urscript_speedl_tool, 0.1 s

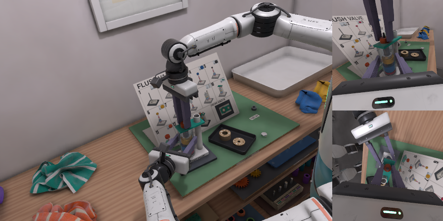R -13 491 656, 0 100 0, -56 0 83, 28. L -14 568 655, 41 20 89, 91 0 -42, 56. Base. Camera 682, -9 55 83, 99 15 0

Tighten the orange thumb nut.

speedl(in_tool([-0.001, -0.011, 0.001, 0.00, -0.01, 1.98]), a=5) # right
rq_move(211) # right
speedl(in_tool([0.000, 0.000, 0.000, 0.00, 0.00, 0.00]), a=5) # left
rq_move(154) # left
set_base([0.000, 0.000, 0.00])
